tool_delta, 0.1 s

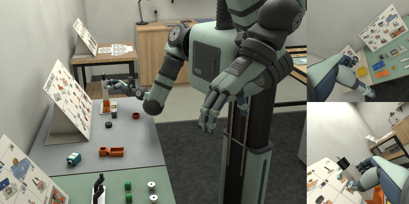R -261 574 1470, -99 -1 -12, -12 -6 99, 40, tips 13 13 105, 18 66 106, 4 66 105, -10 66 102. L 125 268 502, 0 100 0, 87 0 49, 81, tips 13 10 103, 18 -89 104, 3 -89 105, -11 -90 102. Base. Camera 710, -1 42 91, 100 3 0

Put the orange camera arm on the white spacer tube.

R508491483500500501499t500500500i500500500m500499500r500499500 L500500500 B500500500
